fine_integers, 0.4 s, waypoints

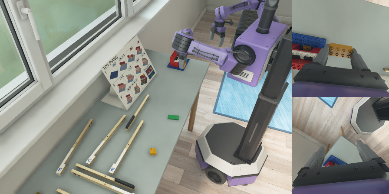R 367 -196 901, 0 0 -100, -88 48 0, 94. L 454 93 830, -1 1 -100, -26 96 1, 62. Base. Camera -211 1339 1763, 47 -59 -66, -79 -61 -1
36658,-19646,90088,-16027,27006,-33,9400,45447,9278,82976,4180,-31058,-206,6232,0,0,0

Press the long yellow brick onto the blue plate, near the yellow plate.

36659,-19641,90087,-16012,26985,5,9400,50268,-2296,82569,5111,-31030,18,5236,1,-1,-6
